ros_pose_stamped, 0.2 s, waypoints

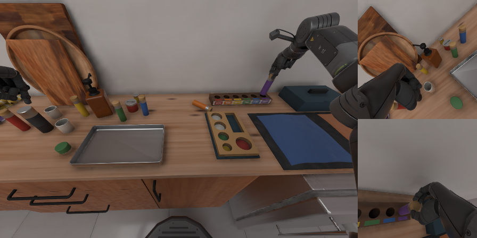R 714 -464 157, 0 1 -100, 90 -44 0, 22, tips 15 27 124, 24 64 126, 6 64 125, -10 43 56, -22 42 51. L 448 478 193, -1 0 -100, -100 9 1, 0, tips 21 -44 80, 17 -48 125, 6 -44 75, -10 -40 66, -22 -39 60. Base. Head 0 37. Camera 144 1 414, 71 0 -70, 0 -100 0
right_pose: {position: {x: 0.7143, y: -0.4644, z: 0.1567}, orientation: {x: -0.850, y: -0.527, z: -0.001, w: 0.003}}
right_gripper: {position: 0.0221}
right_thumb: {thumb_x: 0.0152, thumb_y: 0.0268, thumb_z: 0.1241}
right_index: {index_x: 0.0236, index_y: 0.0638, index_z: 0.1255}
right_middle: {middle_x: 0.0061, middle_y: 0.0640, middle_z: 0.1252}
right_ring: {ring_x: -0.0104, ring_y: 0.0432, ring_z: 0.0555}
right_little: {little_x: -0.0220, little_y: 0.0418, little_z: 0.0509}
left_pose: {position: {x: 0.4482, y: 0.4784, z: 0.1930}, orientation: {x: 0.676, y: -0.737, z: -0.002, w: 0.002}}
left_gripper: {position: 0.0000}
left_thumb: {thumb_x: 0.0210, thumb_y: -0.0444, thumb_z: 0.0801}
left_index: {index_x: 0.0172, index_y: -0.0478, index_z: 0.1245}
left_middle: {middle_x: 0.0061, middle_y: -0.0438, middle_z: 0.0747}
left_ring: {ring_x: -0.0100, ring_y: -0.0403, ring_z: 0.0661}
left_little: {little_x: -0.0222, little_y: -0.0390, little_z: 0.0597}
base: {forward: 0.0000, left: 0.0000, turn_left: 0.000}
head: {pan: 0.000, tilt: 0.650}

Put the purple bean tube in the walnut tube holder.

right_pose: {position: {x: 0.7159, y: -0.4723, z: 0.1549}, orientation: {x: -0.856, y: -0.516, z: -0.001, w: 0.003}}
right_gripper: {position: 0.0072}
right_thumb: {thumb_x: 0.0162, thumb_y: 0.0406, thumb_z: 0.1203}
right_index: {index_x: 0.0225, index_y: 0.0563, index_z: 0.1235}
right_middle: {middle_x: 0.0061, middle_y: 0.0571, middle_z: 0.1226}
right_ring: {ring_x: -0.0102, ring_y: 0.0427, ring_z: 0.0556}
right_little: {little_x: -0.0214, little_y: 0.0414, little_z: 0.0517}
left_pose: {position: {x: 0.4480, y: 0.4784, z: 0.1930}, orientation: {x: 0.676, y: -0.737, z: -0.002, w: 0.002}}
left_thumb: {thumb_x: 0.0210, thumb_y: -0.0445, thumb_z: 0.0802}
left_index: {index_x: 0.0176, index_y: -0.0475, index_z: 0.1242}
left_middle: {middle_x: 0.0061, middle_y: -0.0437, middle_z: 0.0746}
left_ring: {ring_x: -0.0096, ring_y: -0.0405, ring_z: 0.0660}
left_little: {little_x: -0.0227, little_y: -0.0384, little_z: 0.0601}
base: {forward: 0.0000, left: -0.0001, turn_left: -0.001}
